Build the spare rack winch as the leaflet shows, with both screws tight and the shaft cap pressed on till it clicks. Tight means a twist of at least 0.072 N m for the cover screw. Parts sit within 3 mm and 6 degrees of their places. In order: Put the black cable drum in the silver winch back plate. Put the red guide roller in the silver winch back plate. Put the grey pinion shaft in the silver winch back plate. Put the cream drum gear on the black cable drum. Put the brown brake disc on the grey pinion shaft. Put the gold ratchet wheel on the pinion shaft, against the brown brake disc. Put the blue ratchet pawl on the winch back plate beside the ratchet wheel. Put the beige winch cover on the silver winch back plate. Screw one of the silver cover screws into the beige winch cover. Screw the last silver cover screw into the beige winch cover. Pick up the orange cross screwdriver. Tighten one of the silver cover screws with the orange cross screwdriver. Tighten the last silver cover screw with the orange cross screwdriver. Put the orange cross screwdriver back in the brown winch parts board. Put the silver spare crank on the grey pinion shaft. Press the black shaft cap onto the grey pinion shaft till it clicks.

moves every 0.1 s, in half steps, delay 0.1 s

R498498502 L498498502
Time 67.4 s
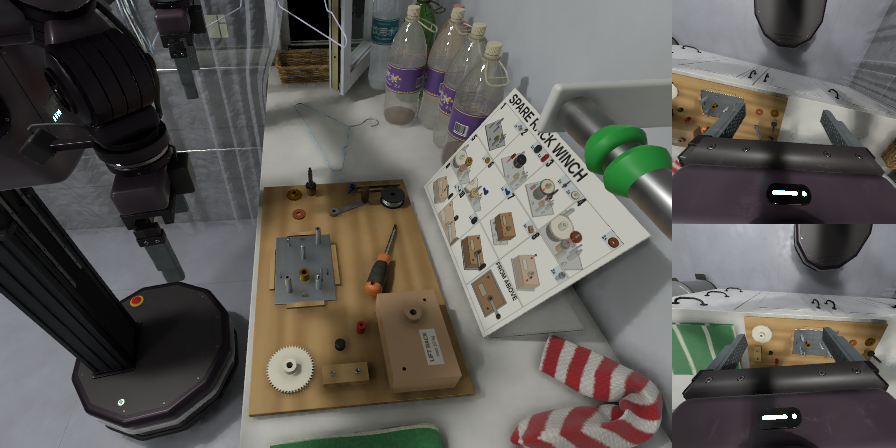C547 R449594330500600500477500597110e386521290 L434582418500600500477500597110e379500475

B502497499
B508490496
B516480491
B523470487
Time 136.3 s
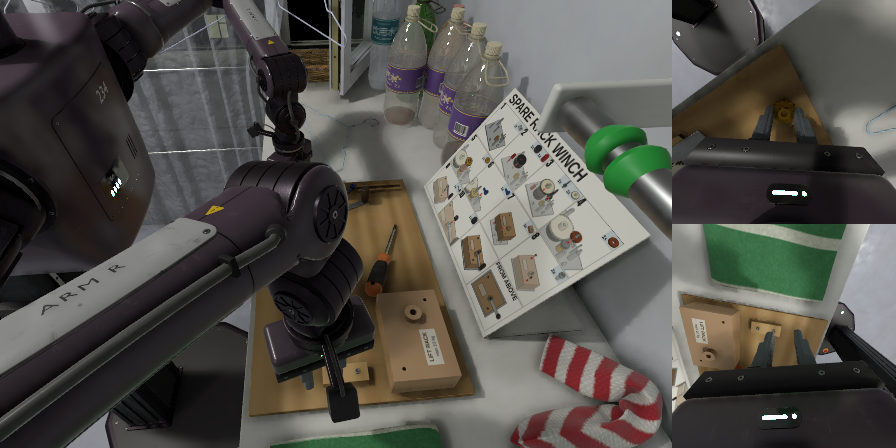C547 R496623298500600500407500464028e449539243 L475654421500600500551500586029e439552477

hold
hold
hold
hold
hold
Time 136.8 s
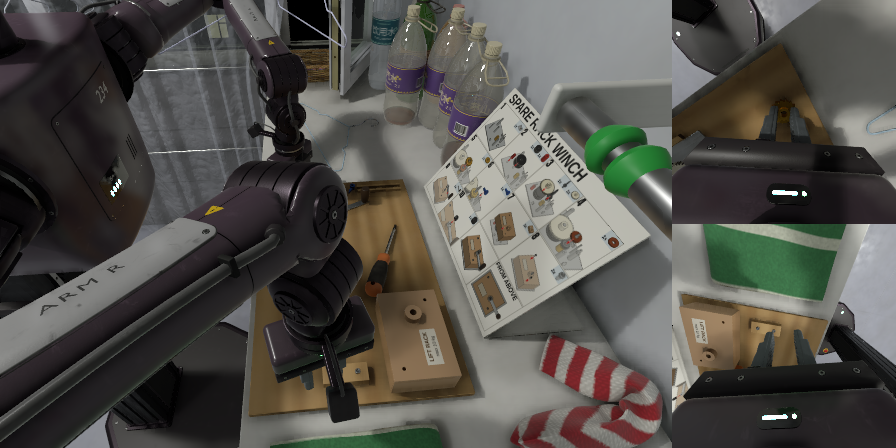C547 R496623297500600500407500464028e449539242 L475654421500600500551500586017e439552477

hold
L498492500
L498480500
L499456494
L500434484
L503422460500502500500
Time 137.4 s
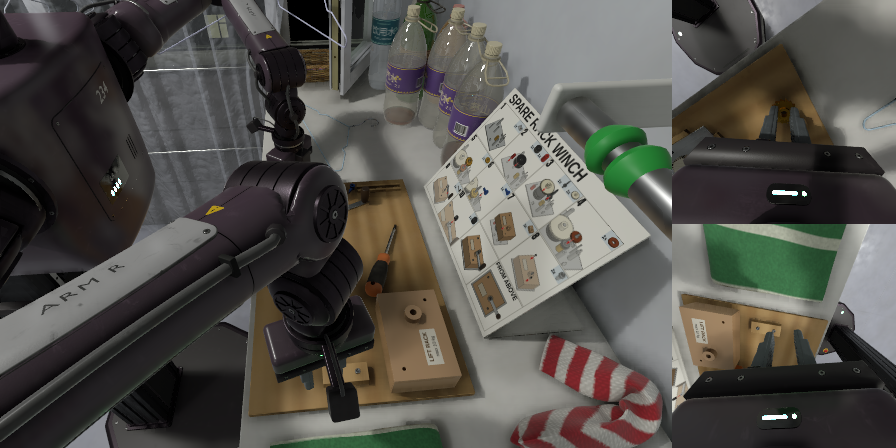C547 R496623298500600500407500464028e449539242 L475649421500600500551500586017e438551477

L509422430500506500500e540450460
L515438405500508500500e561444436
L517456387500510500500e571440411
L518476381500510500500e573454401
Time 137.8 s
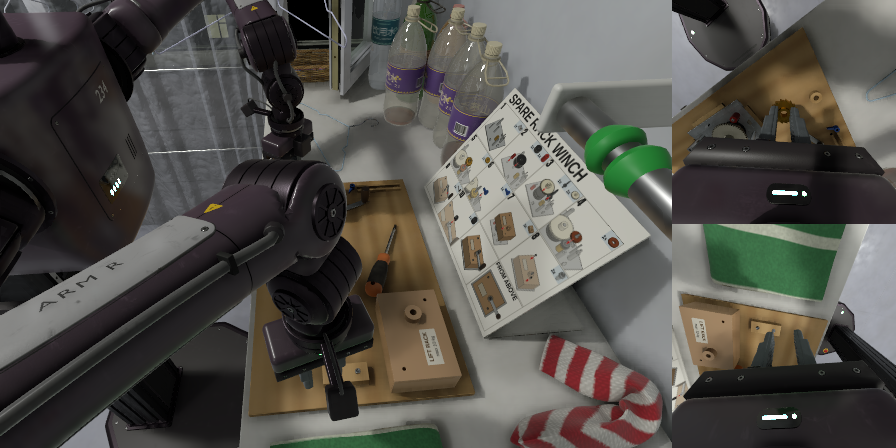C547 R496623298500600500407500464028e449539243 L477633407500600500554500584017e445541469

L518490381498508500500e569478398
L515498383498508500500e563492399
L515498386498510500500e553498397
L514498399498508500500e539502406
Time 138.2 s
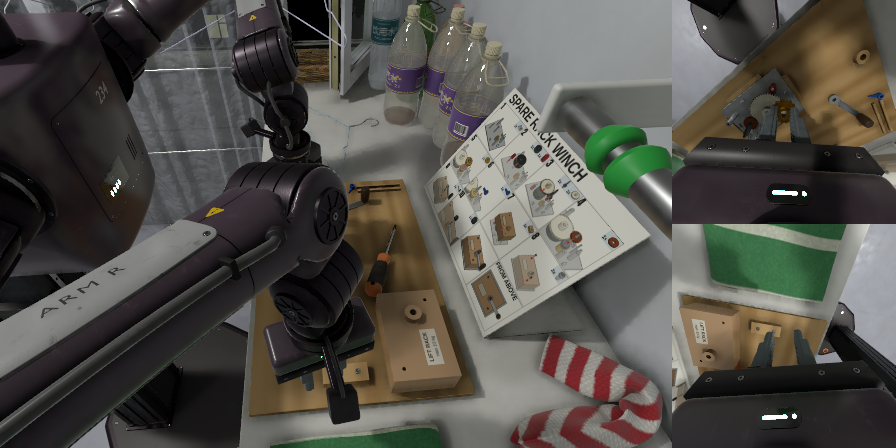C547 R496623297500600500407500464028e449539243 L482630380500600501560499580017e461534446

L512498417498506500500e527504424
L506498444498506500500e516504446
L503500468
L501498488
